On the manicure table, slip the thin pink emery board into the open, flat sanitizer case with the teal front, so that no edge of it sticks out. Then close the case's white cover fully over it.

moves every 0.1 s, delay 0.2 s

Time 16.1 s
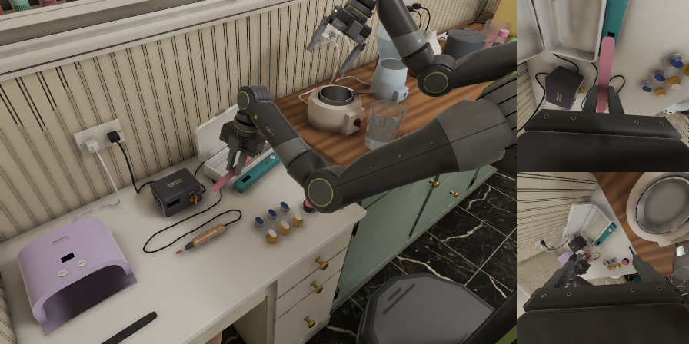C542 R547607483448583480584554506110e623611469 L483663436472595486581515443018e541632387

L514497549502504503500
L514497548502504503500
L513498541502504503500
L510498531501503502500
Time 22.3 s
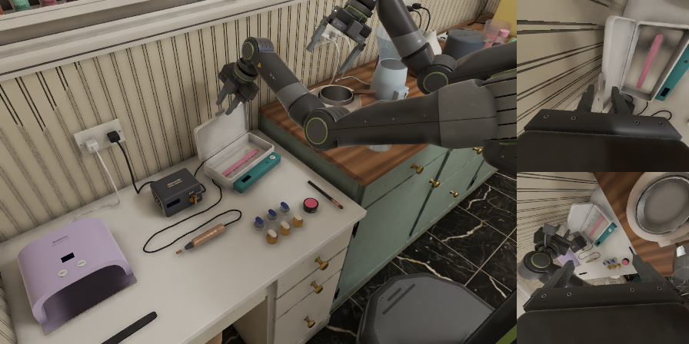C542 R547607483448583480584554506110e623611469 L473641478452586514567547443032e541614412

L494517505
L497520503
L503517498
L510513491501500500500
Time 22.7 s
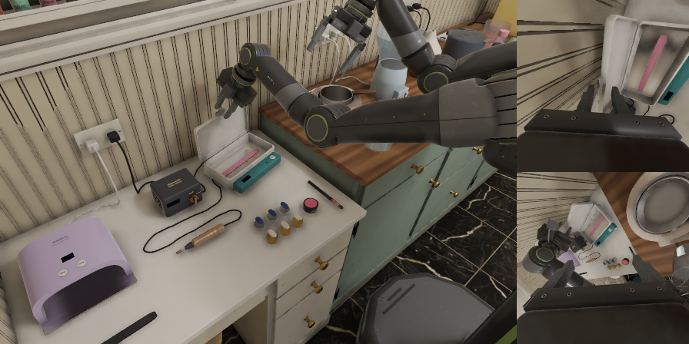C542 R547607483448583480584554506110e623611469 L471648479452587514567547443032e541613413

L515507487
L518506485501500501500
L520505484502501501500
L521506483
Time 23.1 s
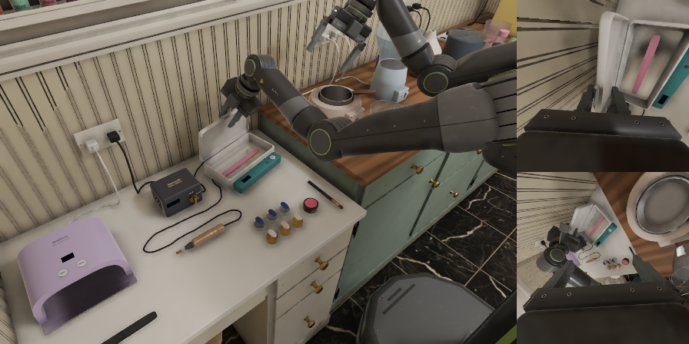C542 R547607483448583480584554506110e623611469 L476652475451586515567548443032e544622407

L521507484501500501500
L520510485502500501500
L519512485502501500500
L517515486502501500500
